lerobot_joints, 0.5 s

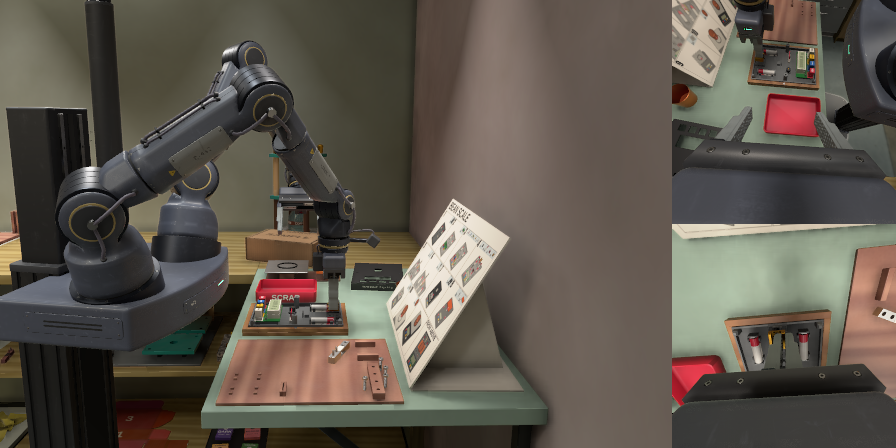R joints -29 65 12 87 -38 47 55, 423 102 40, 0 0 -100, 20 -98 0, 4. L joints 29 16 -25 118 30 67 -151, 296 317 159, 14 -69 -71, -98 -20 0, 90. Torso joints 567. Base. Camera 616 -1023 443, -16 97 -19, 99 17 1
{"right_j1.pos": -29.0, "right_j2.pos": 65.4, "right_j3.pos": 11.9, "right_j4.pos": 87.0, "right_j5.pos": -38.4, "right_j6.pos": 47.4, "right_j7.pos": 54.9, "right_grip.pos": 4, "left_j1.pos": 28.5, "left_j2.pos": 16.0, "left_j3.pos": -25.2, "left_j4.pos": 117.7, "left_j5.pos": 30.4, "left_j6.pos": 66.5, "left_j7.pos": -150.8, "left_grip.pos": 82, "t1.pos": 567.2, "forward.pos": 0.0, "left.pos": 0.0, "turn_left.pos": 0.0}

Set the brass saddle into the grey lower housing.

{"right_j1.pos": -29.4, "right_j2.pos": 67.0, "right_j3.pos": 10.9, "right_j4.pos": 86.9, "right_j5.pos": -39.2, "right_j6.pos": 45.7, "right_j7.pos": 55.7, "right_grip.pos": 0, "left_j1.pos": 28.5, "left_j2.pos": 16.0, "left_j3.pos": -25.2, "left_j4.pos": 117.7, "left_j5.pos": 30.4, "left_j6.pos": 66.5, "left_j7.pos": -150.8, "left_grip.pos": 82, "t1.pos": 567.3, "forward.pos": -0.1, "left.pos": 0.0, "turn_left.pos": 0.0}
